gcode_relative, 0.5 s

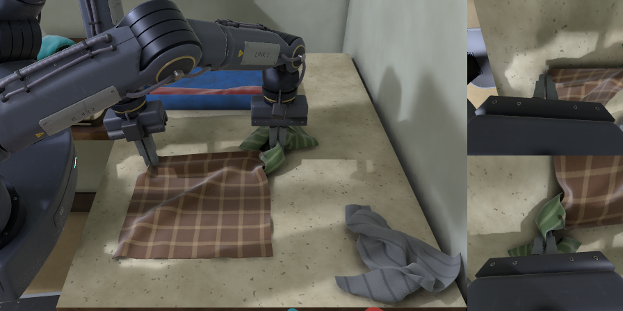R 585 107 19, 1 -1 -100, -99 12 -1, 4. L 321 96 24, 21 -2 -98, 97 -13 21, 3. Base. Camera 398 -712 611, 9 80 -59, 99 -11 0

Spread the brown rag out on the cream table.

T1 G91 G1 X-9.4 Y2.8 Z-2.8 A0.0 B2.2 C-0.3 S0.0
T2 G91 G1 X13.9 Y-2.0 Z4.3 A0.0 B-2.3 C-0.2 S0.0
